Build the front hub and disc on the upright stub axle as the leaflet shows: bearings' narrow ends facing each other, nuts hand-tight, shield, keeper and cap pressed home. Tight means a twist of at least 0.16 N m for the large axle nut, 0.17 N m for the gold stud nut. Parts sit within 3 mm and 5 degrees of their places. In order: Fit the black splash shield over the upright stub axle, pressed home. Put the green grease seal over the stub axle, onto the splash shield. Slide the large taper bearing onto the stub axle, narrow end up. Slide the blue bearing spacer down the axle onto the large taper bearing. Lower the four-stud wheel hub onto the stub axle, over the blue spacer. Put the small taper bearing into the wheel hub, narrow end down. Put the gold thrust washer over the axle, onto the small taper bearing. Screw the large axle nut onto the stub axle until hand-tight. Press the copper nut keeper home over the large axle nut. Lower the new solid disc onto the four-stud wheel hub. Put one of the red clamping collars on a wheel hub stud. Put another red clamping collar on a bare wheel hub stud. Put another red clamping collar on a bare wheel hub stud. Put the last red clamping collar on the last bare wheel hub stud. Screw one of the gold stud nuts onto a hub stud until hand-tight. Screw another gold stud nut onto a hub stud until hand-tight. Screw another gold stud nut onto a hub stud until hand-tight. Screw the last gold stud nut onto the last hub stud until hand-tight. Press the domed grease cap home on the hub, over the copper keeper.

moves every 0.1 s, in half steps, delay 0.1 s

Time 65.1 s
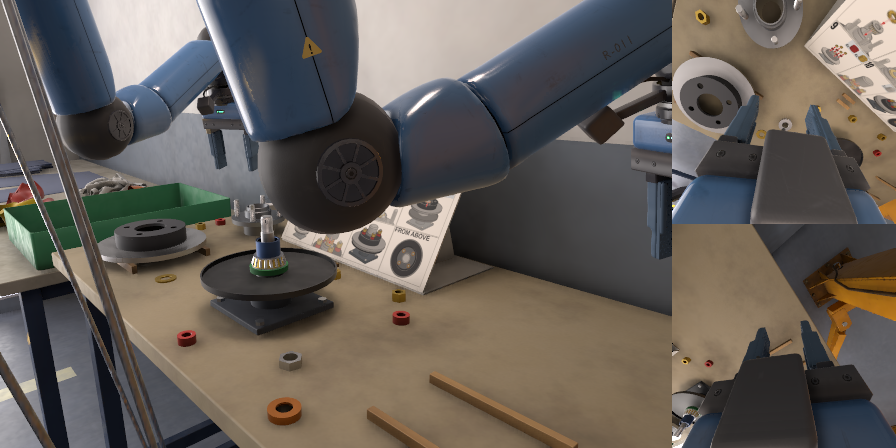C515 R584543359515599504528500404047e504514336 L453542508506599514592501460068e419514432

B490525501
B487531500
B485536500
B483541500
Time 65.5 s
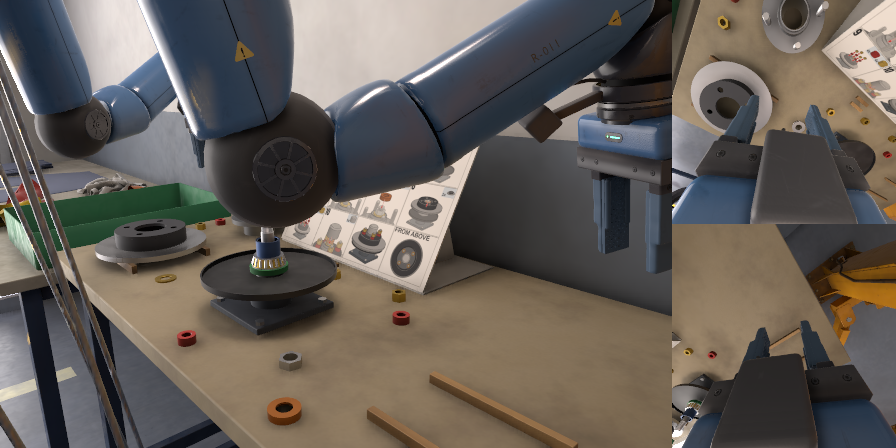C515 R571542366515599504528500404047e491514342 L439543515506599514592500460068e406514438

B482544500
B481545499
B482545500
B482545500
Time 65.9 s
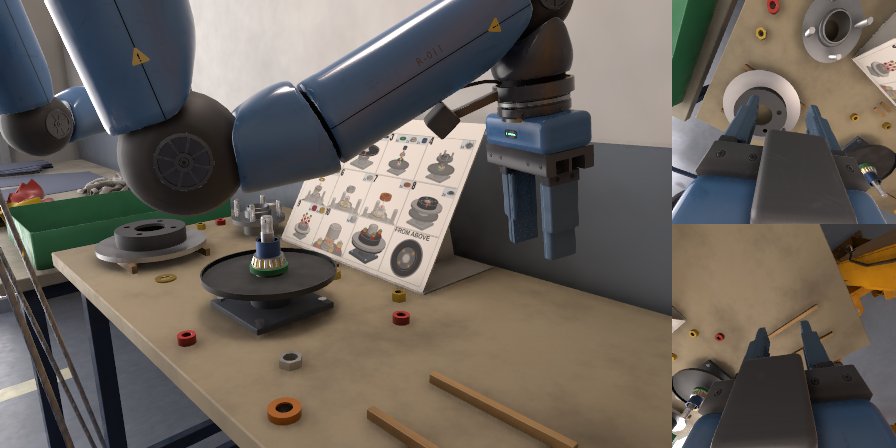C515 R551542375515599504528500404047e472514352 L420543524506599514592500460068e387514448

B482543500
B483540500
B485536500
B487530500
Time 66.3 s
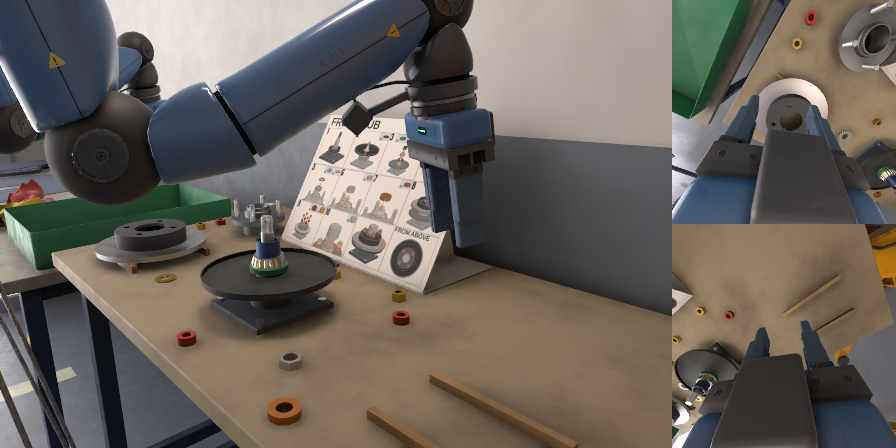C515 R534542384515599504528500404047e454514360 L402543533506599514592500460068e370514456

B490524500
B493518500
B496511500
hold
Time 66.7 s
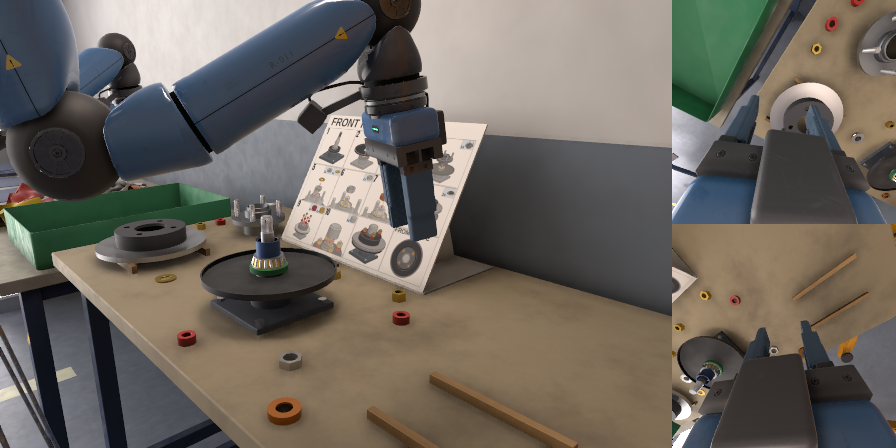C515 R525542388515599504528500404047e446514364 L394543537506599514592500460068e362514460

hold
hold
hold
hold
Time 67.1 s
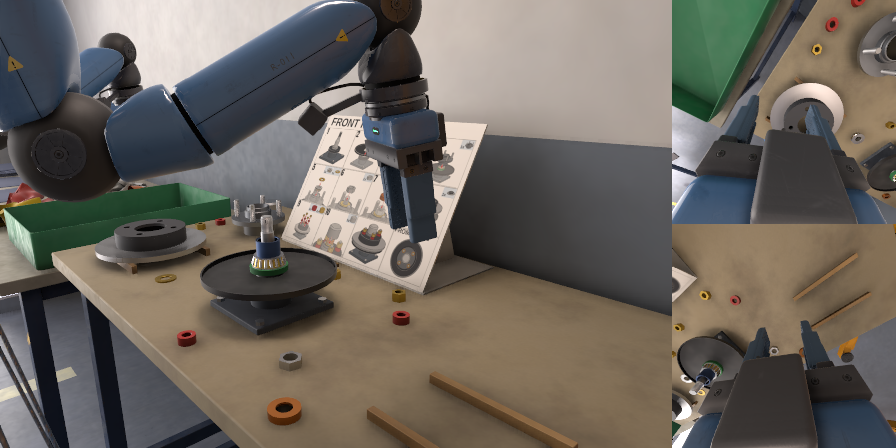C515 R527543388515599504528500404047e446514364 L395542537506599514592500460068e362514460

hold
L526510505500506500514
L560520509503512499500
L583526510503518499500
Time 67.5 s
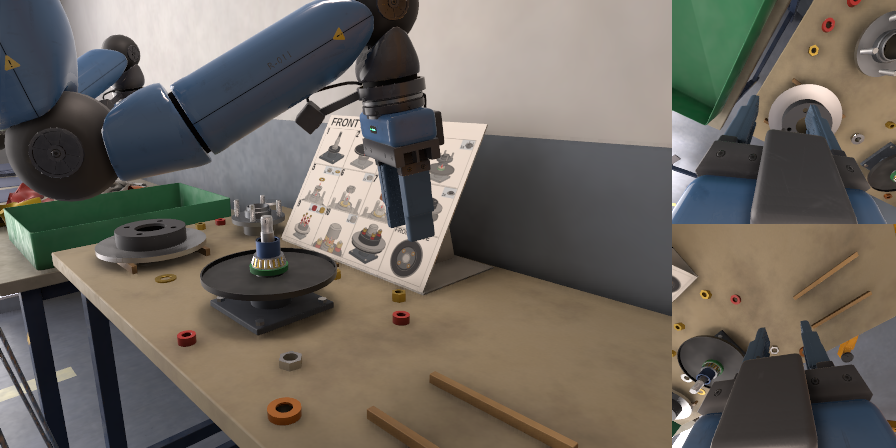C515 R526542388515599504528500404047e446514364 L401545538507599515590500456068e364514462

L594530510503520499500
L597532512503520499500
L595532513503520499500
L595532513502522496500
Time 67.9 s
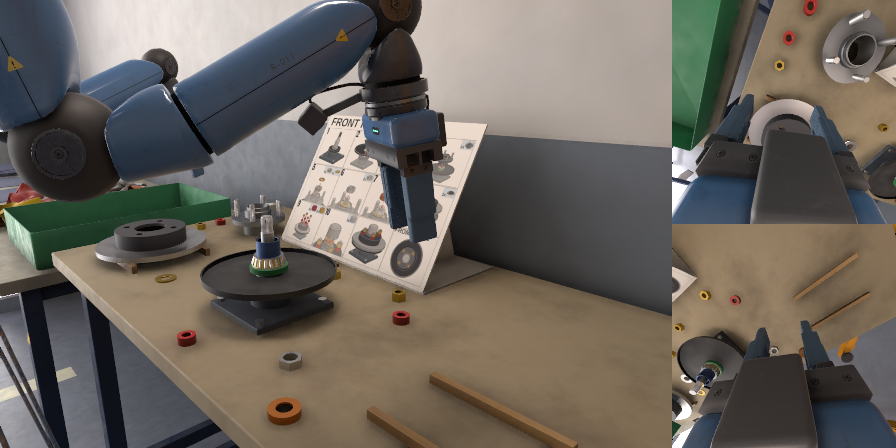C515 R526543388515599504528500404047e446514364 L422552540509599515582501443082e372511467

L595532513502522496500
L595530513503520497500
L596530511503520497500
L589528511502520496500
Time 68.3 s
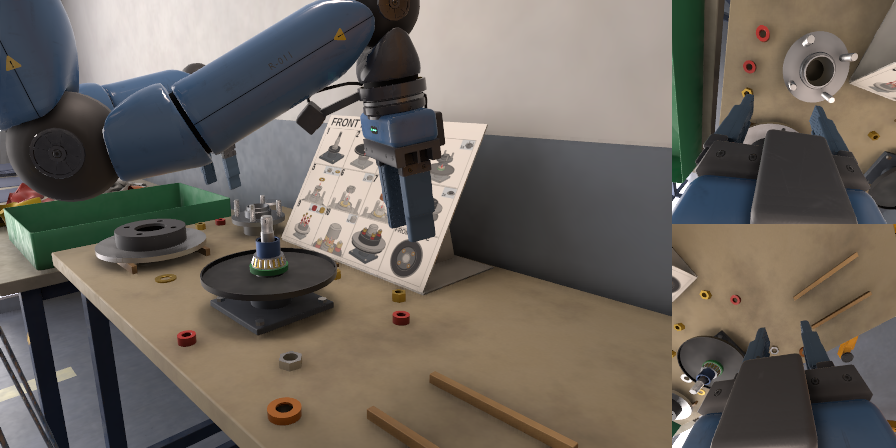C515 R526542388515599504528500404047e446514364 L443559543513598514572501431082e383505474

L578524510502516496500
L558518508501510498500
L537510505501506498500
L518504504
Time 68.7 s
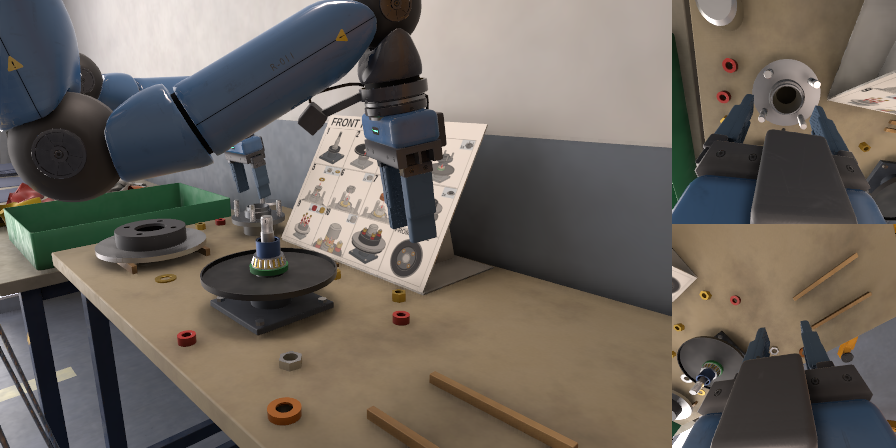C515 R526543388515599504528500404047e446514364 L456564545515598513566500425082e391499479

hold
hold
hold
L502528501
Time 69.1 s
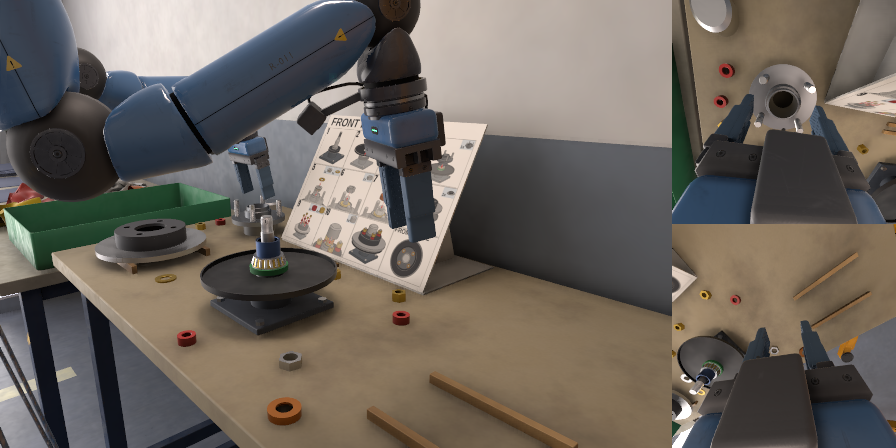C515 R526542388515599504528500404047e446514364 L457564545516598514565500424082e392497480

L504554502
L504554502500502500500
L504540502
L502520501
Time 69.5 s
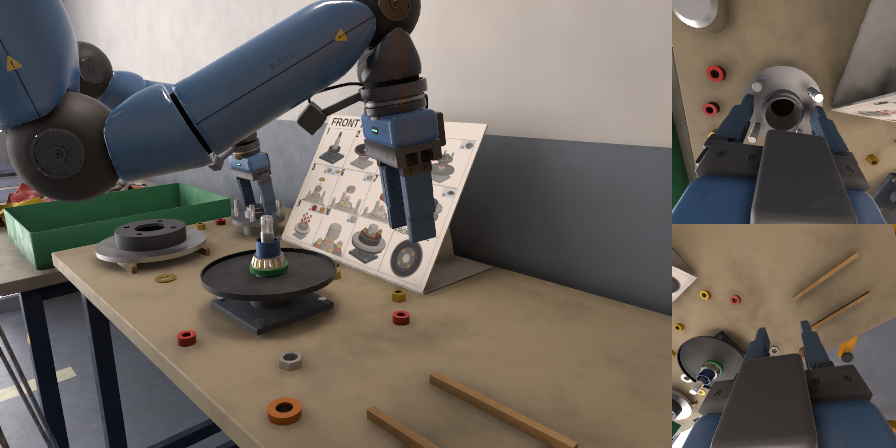C515 R526542388515599504528500404047e446514364 L458574545515598513565500424082e395495482

hold
hold
L498500499500500500460
L498500499500500500460
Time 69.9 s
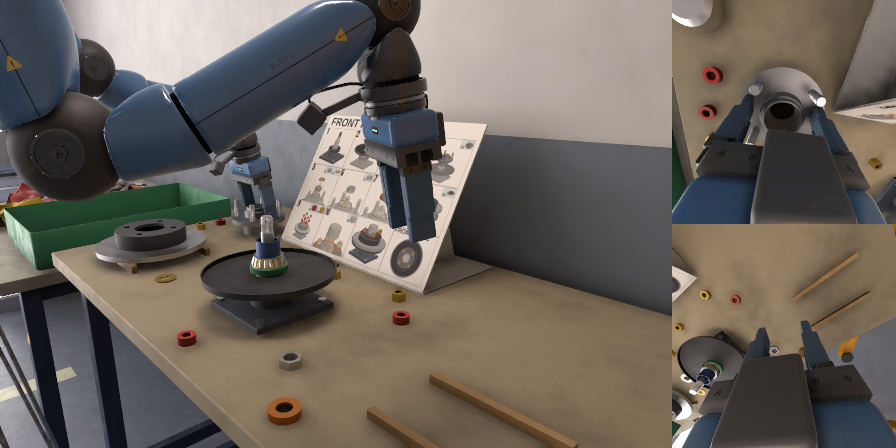C515 R526542388515599504528500404047e446514364 L458576545516598513565500424082e395494483

L500500500500500500460
hold
L500500500500500500460
L500498500500500500460
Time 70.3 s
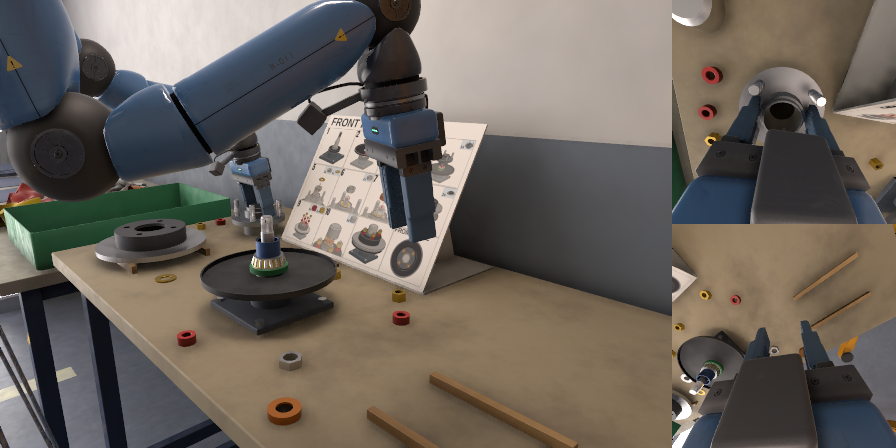C515 R526542388515599504528500404047e446514364 L458576545516598513565500424062e395494483

L500498500500500500490
L500498500500500500490
L500498500500500500490
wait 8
L500474496
L499450488
L498428464
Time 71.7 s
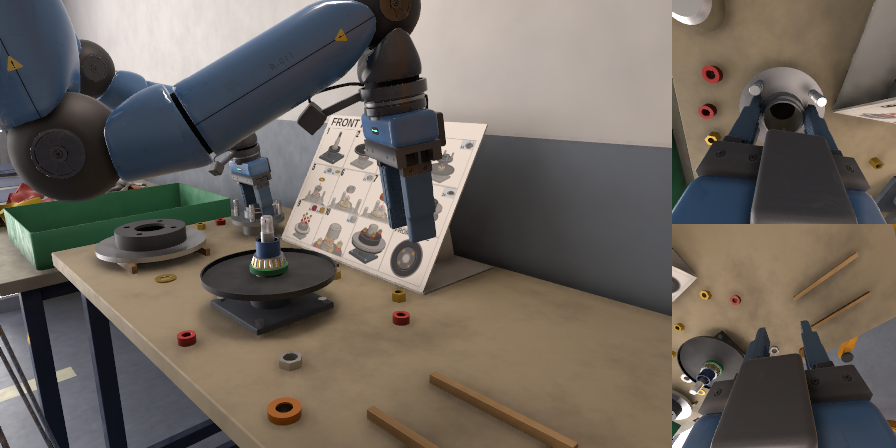C515 R526543388515599504528500404047e446514364 L457575545515598513565500424062e395495482

L489416430
L484422406
L486430402
L492442403
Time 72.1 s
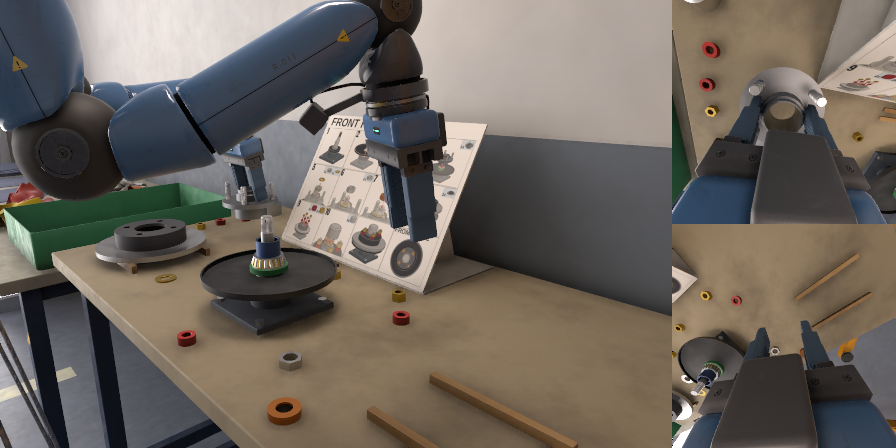C515 R526543388515599504528500404047e446514364 L455561532515598513565500424062e387505470

L502450405
L517454405501498498500
L526454405
L532450403
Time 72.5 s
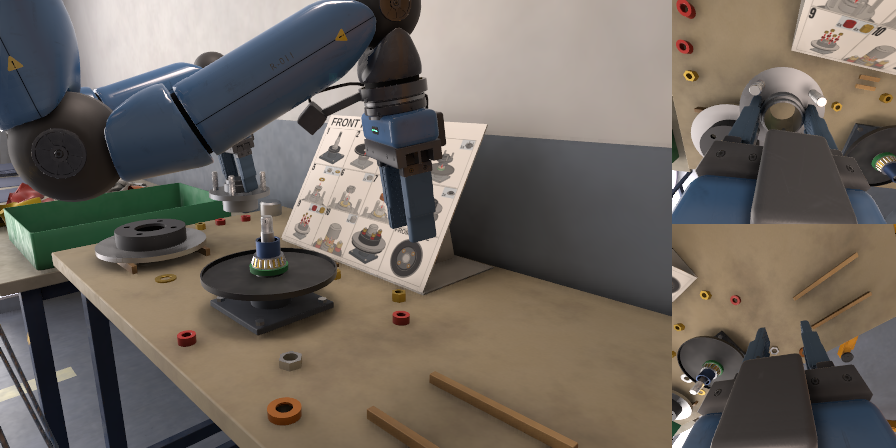C515 R526542388515599504528500404047e446514364 L456552508515598514566500425062e381511456

L532452401
L532452401
L532452401
L532452403
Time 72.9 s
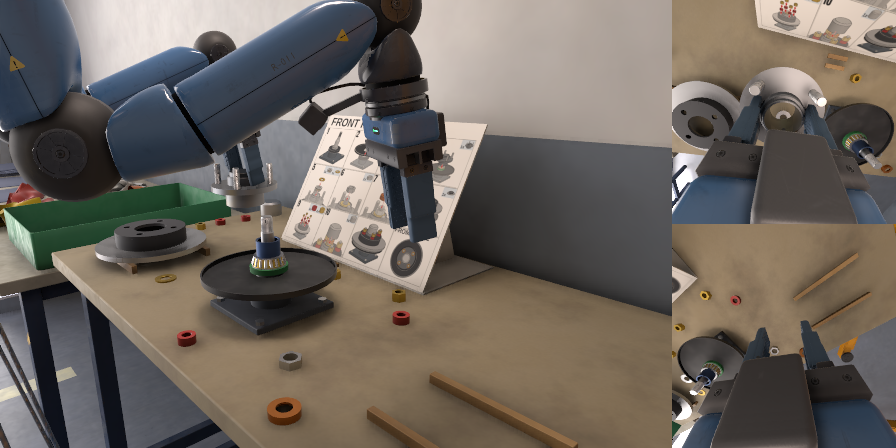C515 R526543388515599504528500404047e446514364 L463544487515598514566501425062e383511450

L534452403
L534454403
L532456401501500498500
L531466398
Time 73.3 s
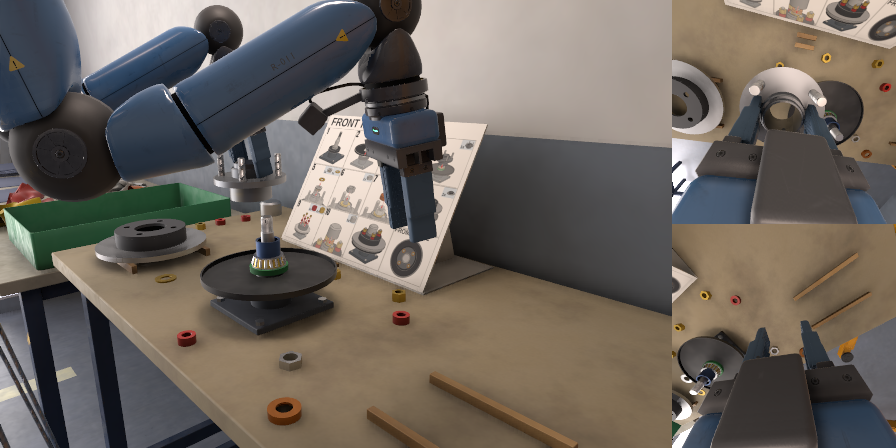C515 R526543388515599504528500404047e446514364 L469538469515598514566501425062e387510446

L533478399
L529490408
L524494419
L517496440
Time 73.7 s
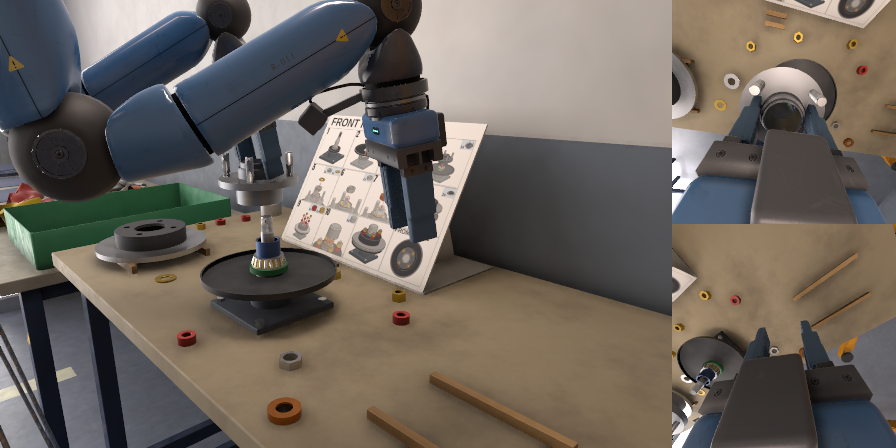C515 R526543388515599504528500404047e446514364 L476536448515598514566501425062e393508439

L511492459
L504490480
L501488494
hold
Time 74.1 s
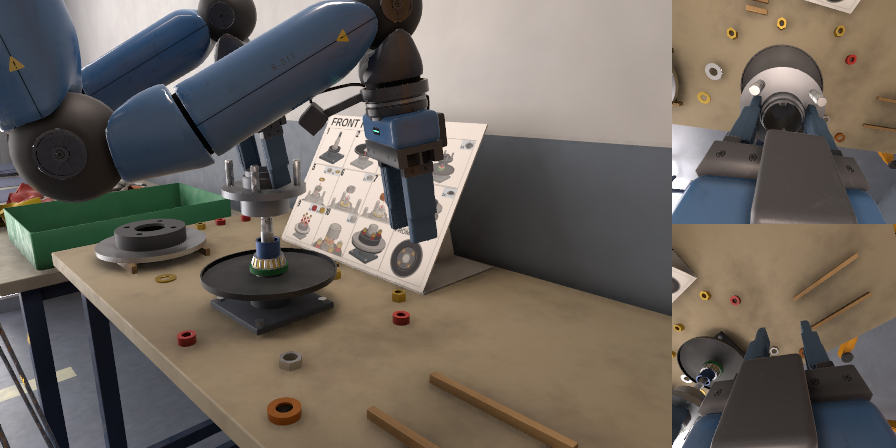C515 R526543388515599504528500404047e446514364 L479537438515598514566501425062e395507436

hold
hold
hold
L497488497
L495488496
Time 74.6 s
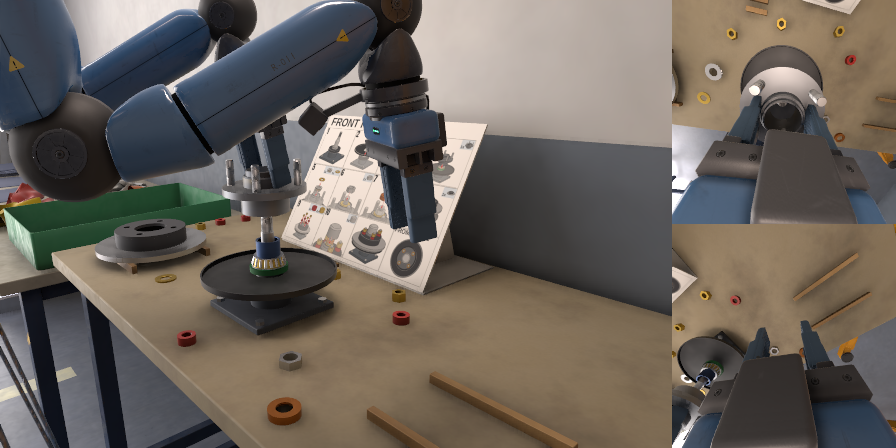C515 R526543388515599504528500404047e446514364 L480537438515598514566500425062e395507436

hold
hold
hold
L496506498
L496522498
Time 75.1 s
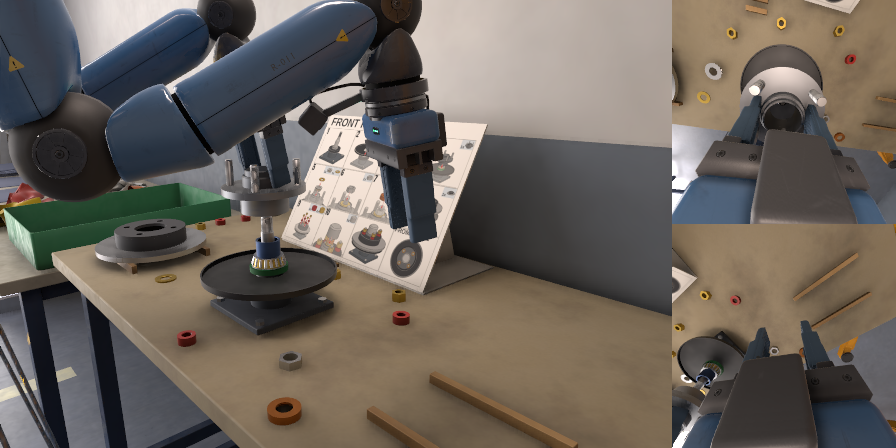C515 R526543388515599504528500404047e446514364 L479537438516598514566500425062e395507436

L496536498
L498540499
L496540498
L496536498
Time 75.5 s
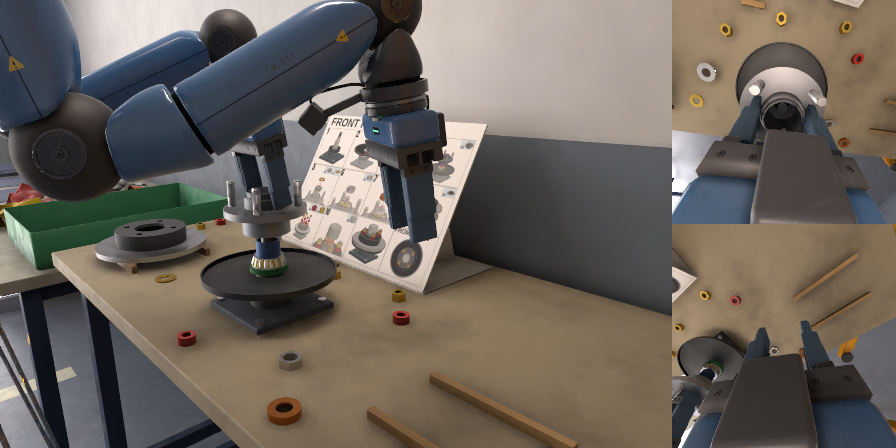C515 R526543388515599504528500404047e446514364 L479546438516598514566500425062e392508436

L497528497
L497520497
L497510497
L496506498
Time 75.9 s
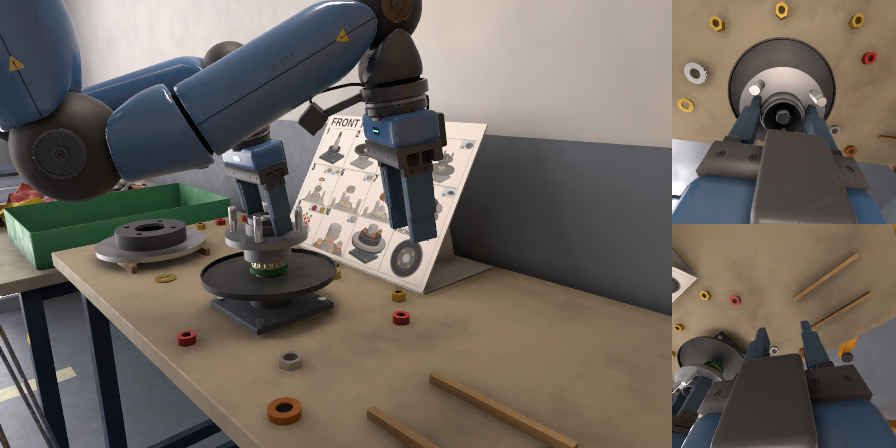C515 R526543388515599504528500404047e446514364 L479556438516598514566500425062e391509436

L498502499
L498500499
L496498498
L496498498
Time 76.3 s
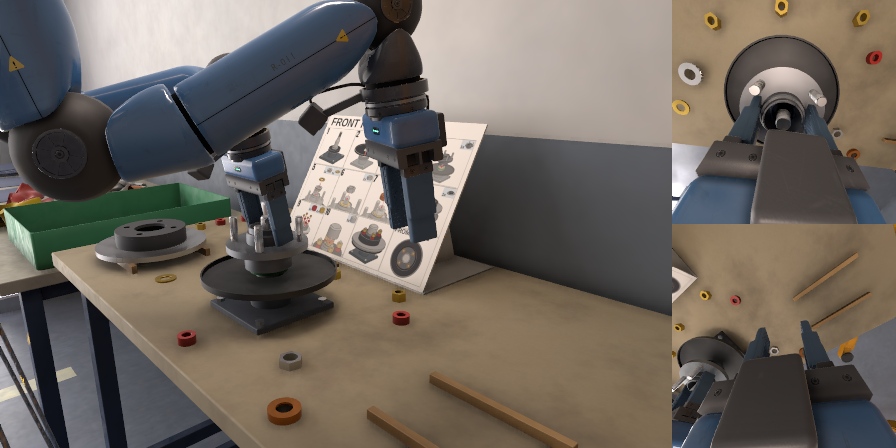C515 R526543388515599504528500404047e446514364 L479559438515598514566500425062e390509436

L496500498
L496500498
L496500498
hold
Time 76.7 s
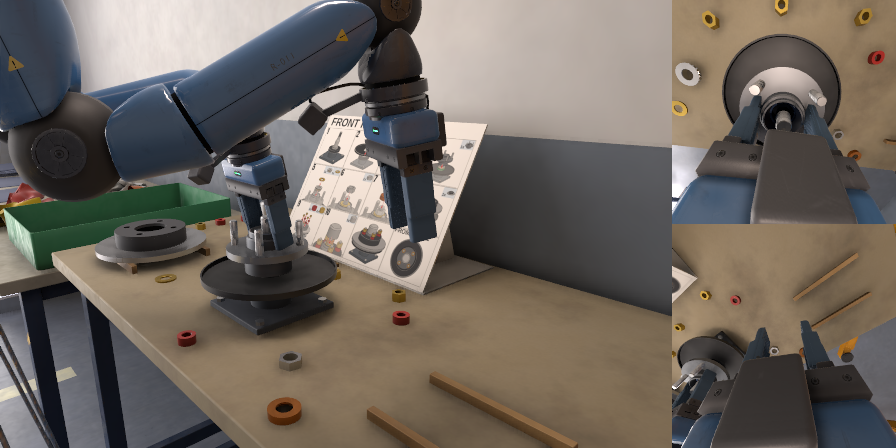C515 R526542388515599504528500404047e446514364 L479560438516598514566500425062e390509436

hold
L498490499
hold
hold
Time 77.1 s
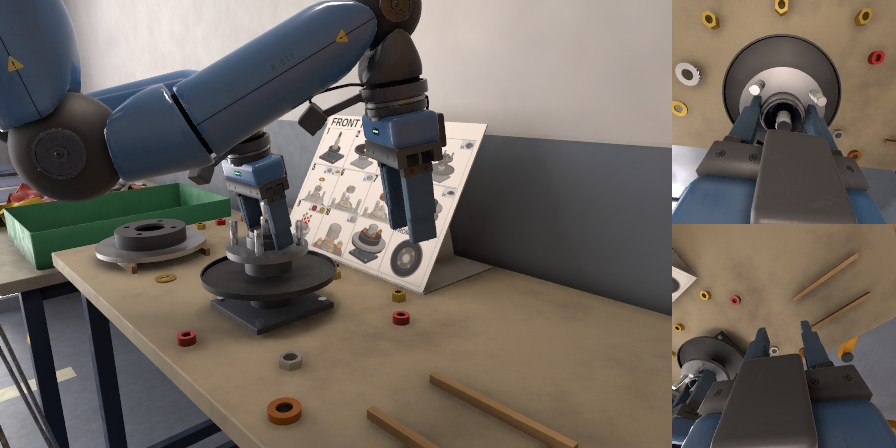C515 R526543388515599504528500404047e446514364 L479560438516598514566500425062e390509436

hold
L496488498
hold
hold
hold
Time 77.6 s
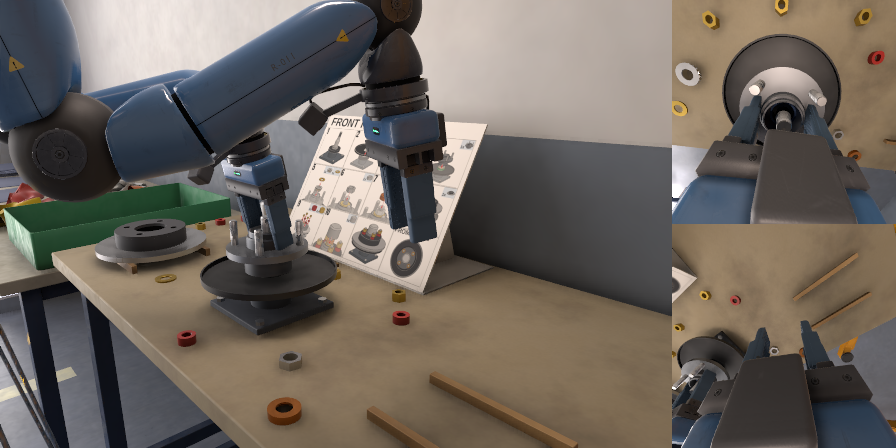C515 R526543388515599504528500404047e446514364 L479560438516598514566500425062e390509436

L496490498500500500511
L498498499
hold
hold
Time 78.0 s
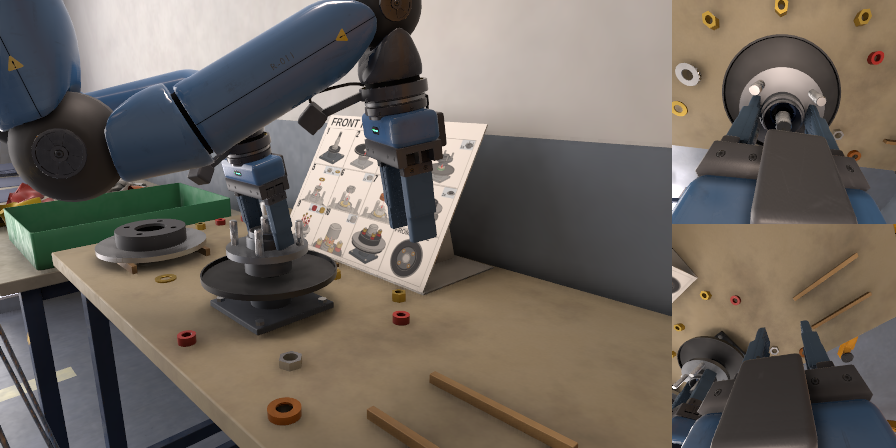C515 R526542388515599504528500404047e446514364 L480559438516598514566500425071e390509436

hold
hold
hold
hold
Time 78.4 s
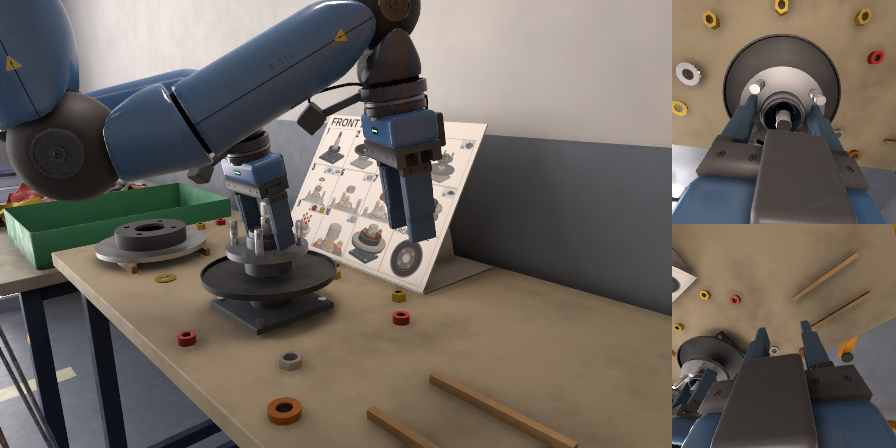C515 R526543388515599504528500404047e446514364 L479559438516598514566500425073e390509436

hold
hold
hold
hold
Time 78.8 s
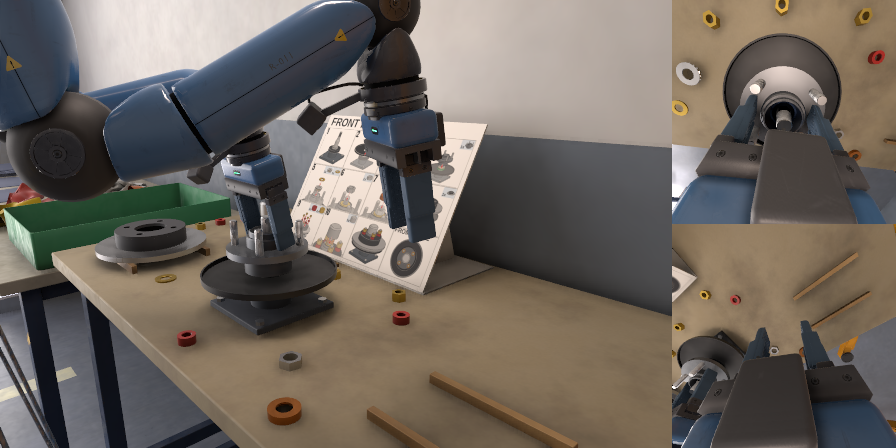C515 R526542388515599504528500404047e446514364 L479560438516598514566500425073e390509436

L499502502
hold
hold
L500472500
L497442501502498501489
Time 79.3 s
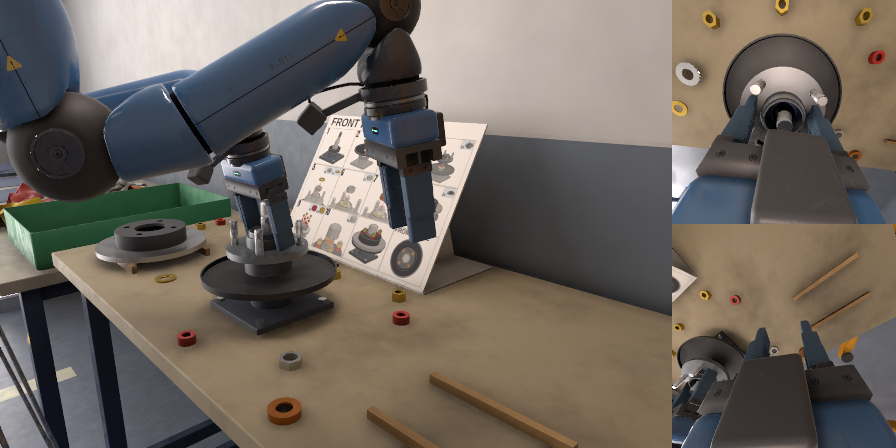C515 R526542388515599504528500404047e446514364 L479559438515598514566500425073e390509436

L489428515499498502500
L473432532497500503500
L454460556495500507500
L439490576494500508500
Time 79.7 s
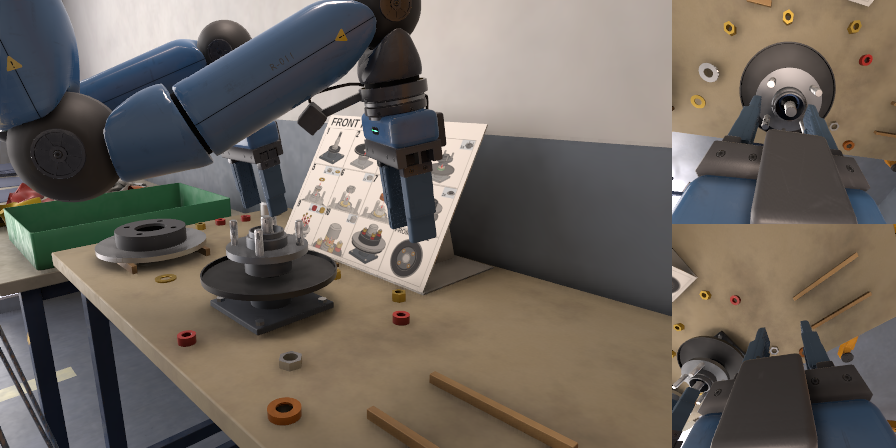C515 R526543388515599504528500404047e446514364 L476546441515598513566500425062e390509437

L431508583494500508500
L432518580494500508500
L442544568494500508500
L451568557494500508500
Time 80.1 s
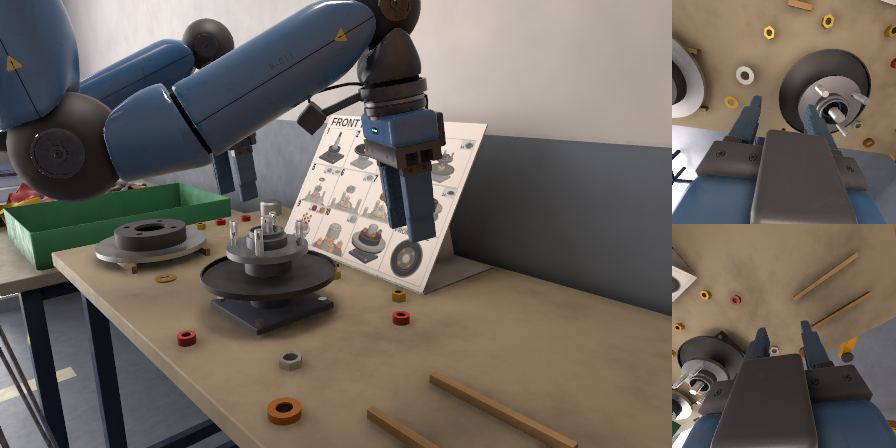C515 R526542388515599504528500404047e446514364 L461548461509599508566500425062e379513444

L460584546494500508500
L466590538495500507500
L470586533495500507500
L474576530495500507500
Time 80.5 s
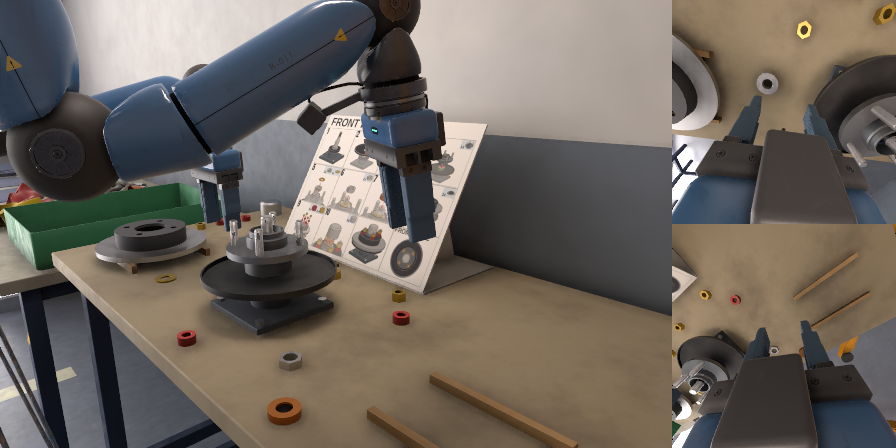C515 R526542388515599504528500404047e446514364 L452567470503600503566500425062e374514446

L481558524
L486540516499500502500
L492520508
hold
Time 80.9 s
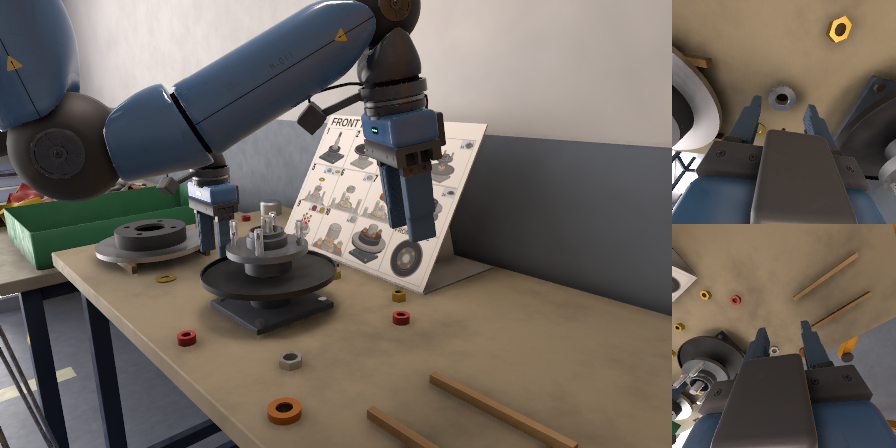C515 R526542388515599504528500404047e446514364 L448578475499600500566500425062e374515447

hold
hold
L500512500
L499524502
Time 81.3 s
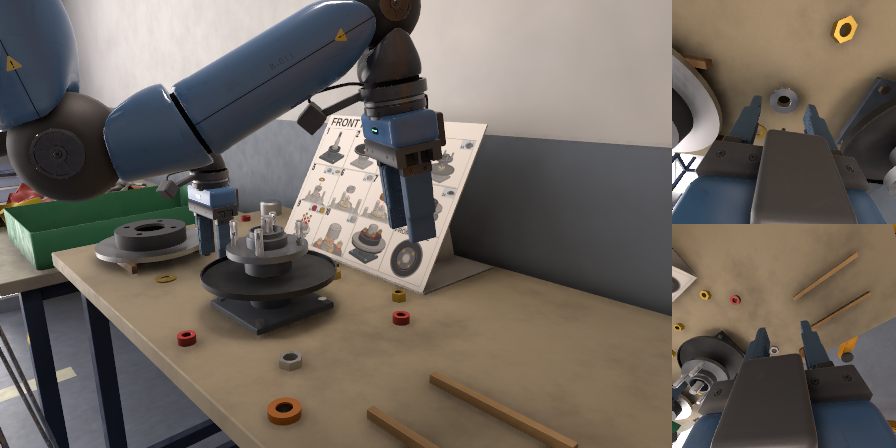C515 R526542388515599504528500404047e446514364 L448579475500600501566501425062e373515447

L498524504
L499518502
L500510500
hold
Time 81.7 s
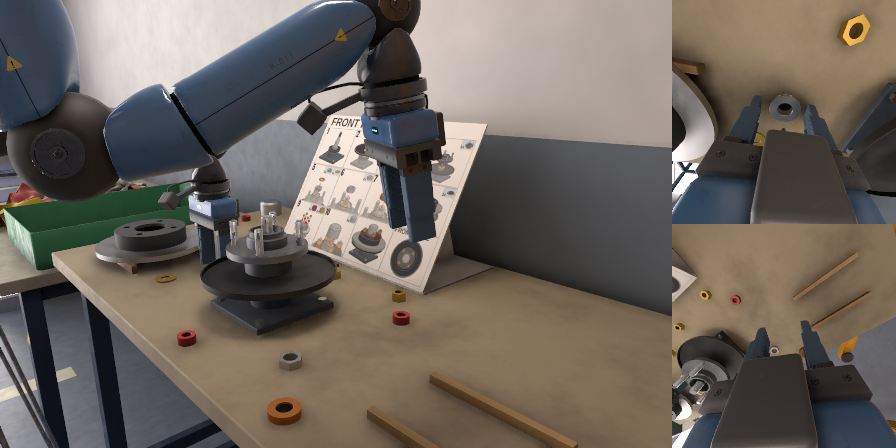C515 R526542388515599504528500404047e446514364 L448584475500600500566501425062e374514447

hold
L498498499500500500460
L498498499500500500460
L500500500500500500460
hold
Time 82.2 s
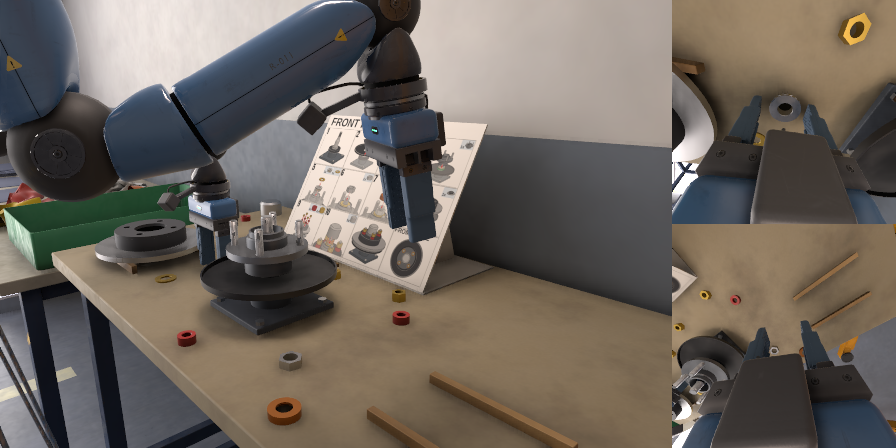C515 R526542388515599504528500404047e446514364 L448584475500600500566501425062e374514447

hold
L500498500500500500460
L500500500500500500490
L500500500500500500490
L500500500500500500490
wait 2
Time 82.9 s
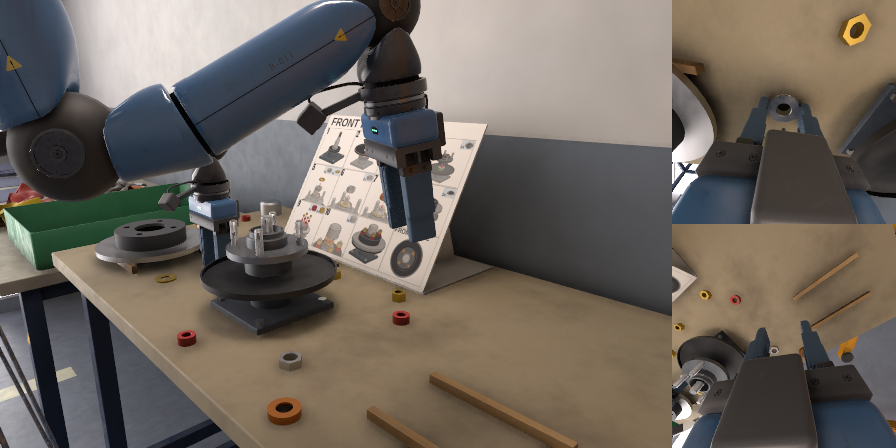C515 R526542388515599504528500404047e446514364 L448584475500600500566501425044e374514447

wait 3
L500476500
L502450496
L512428483
L522418470
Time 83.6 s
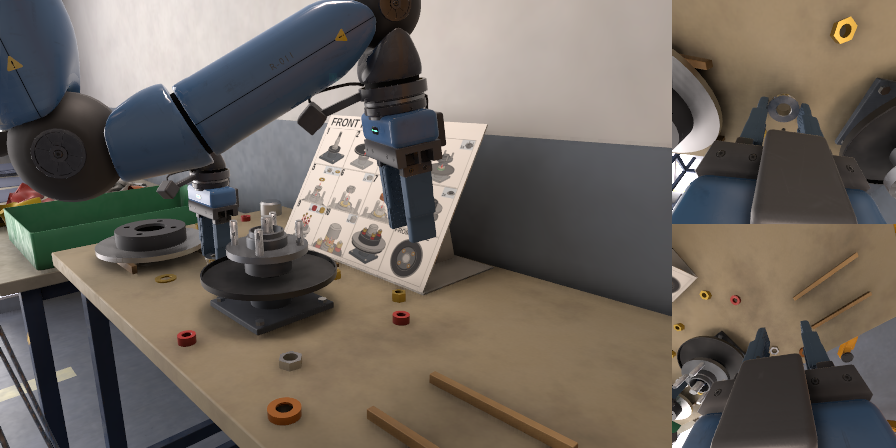C515 R526542388515599504528500404047e446514364 L448577475500600500566501425044e373515447

L529412463
L533412460
L534414458
L537418455
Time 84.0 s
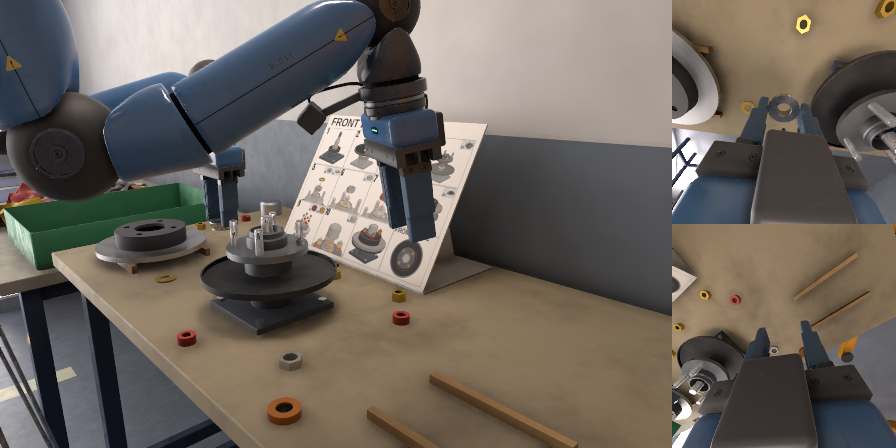C515 R526542388515599504528500404047e446514364 L456555465500600501566501425044e380513446

L548432451
L556448442
L557470429
L552488420
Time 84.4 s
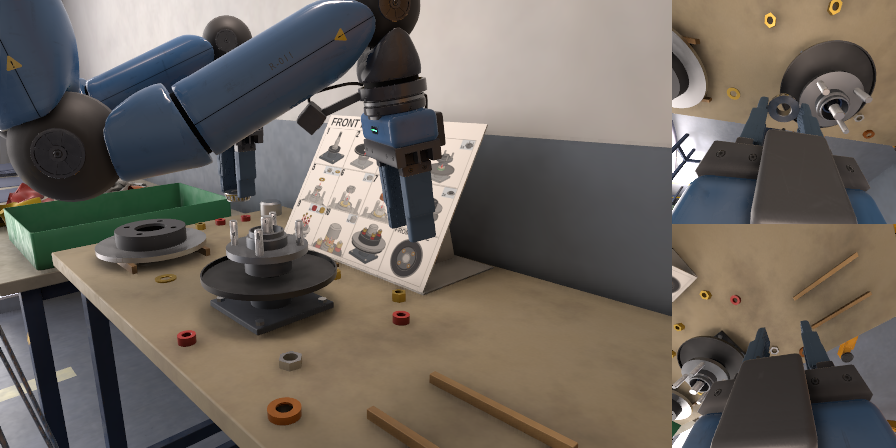C515 R526542388515599504528500404047e446514364 L467544452499600501566501425044e391508443

L547500427
L544506440499500497500
L533508455
L522508470
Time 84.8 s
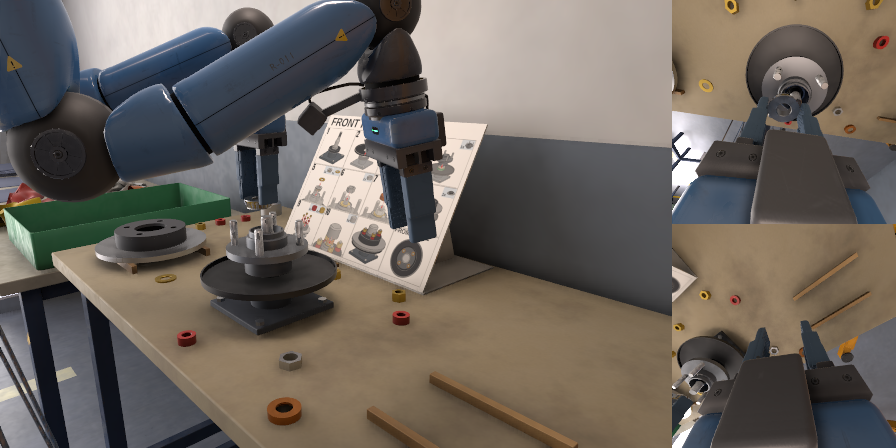C515 R526542388515599504528500404047e446514364 L477545439500600501566501425044e399505439

L510504487
L503500497
hold
hold
L501504498
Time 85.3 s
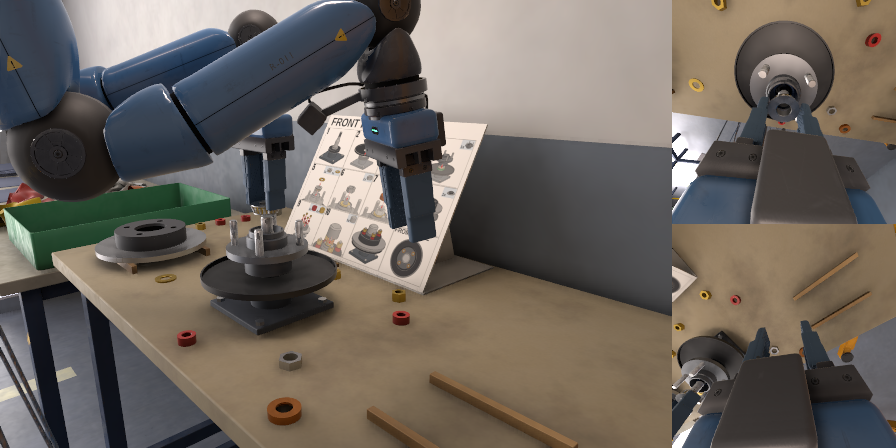C515 R526542388515599504528500404047e446514364 L478545437500600500566500425044e400504438

L503508497
L503508497
L502510501
L500516500
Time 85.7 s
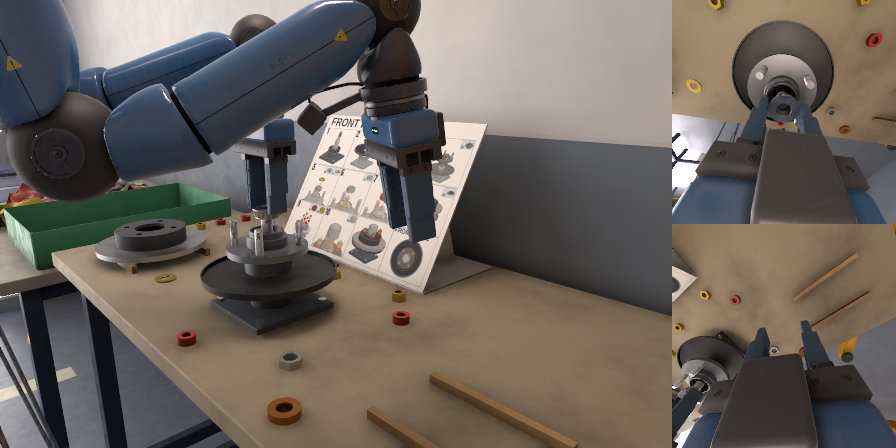C515 R526542388515599504528500404047e446514364 L479547437500600501566501425044e400504438

L500524500
L501524498
L501520498
L501512498
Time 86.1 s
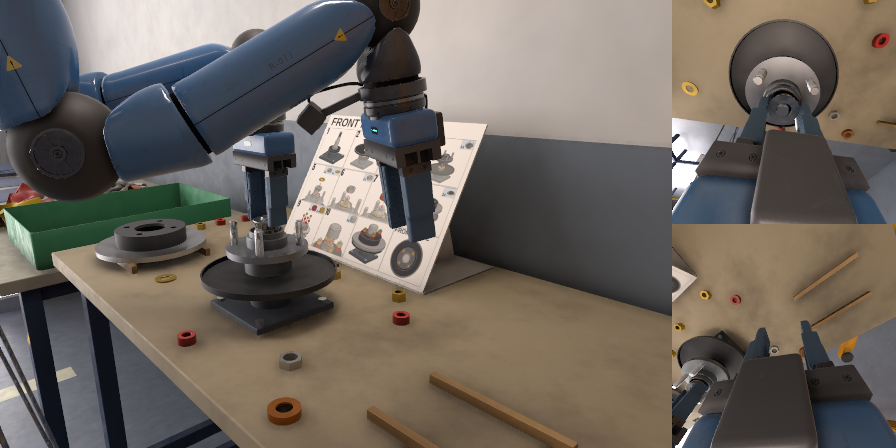C515 R526542388515599504528500404047e446514364 L478553437500600500566500425044e399505438

L501508498
L501506498
L503508499
L503510499
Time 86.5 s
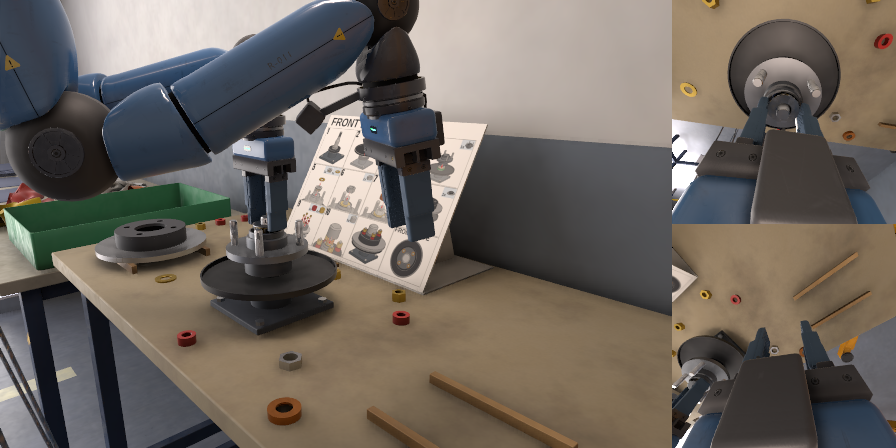C515 R526542388515599504528500404047e446514364 L478553437500600501566501425044e399504438

L503510497
L503504497
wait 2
L501500498500500500500
hold
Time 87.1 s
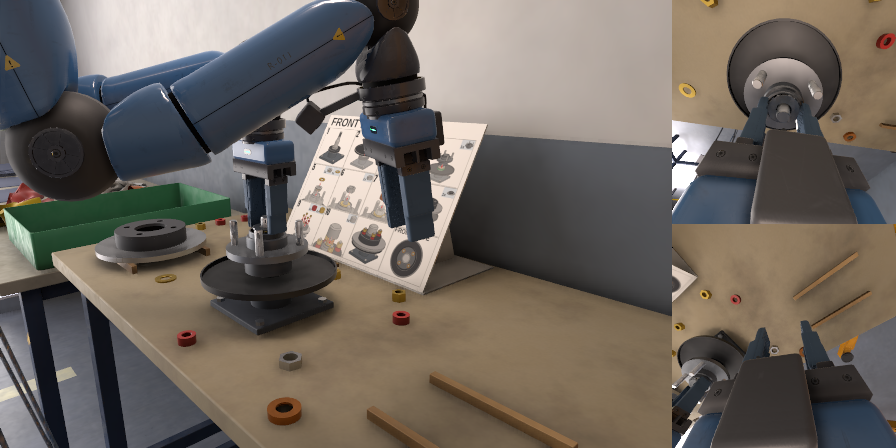C515 R526542388515599504528500404047e446514364 L478554437500600500566500425044e399505438

hold
hold
L500498500
hold
hold
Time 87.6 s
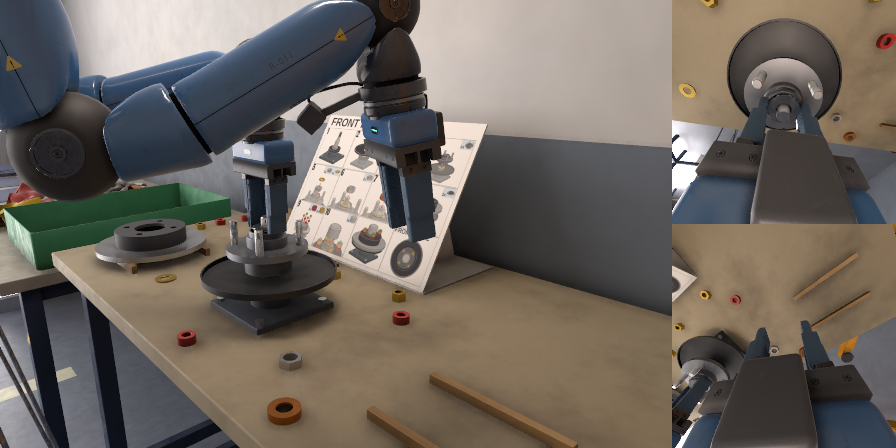C515 R526542388515599504528500404047e446514364 L478554437500600501566500425044e399505438

hold
L501500498500500500510
hold
hold
hold
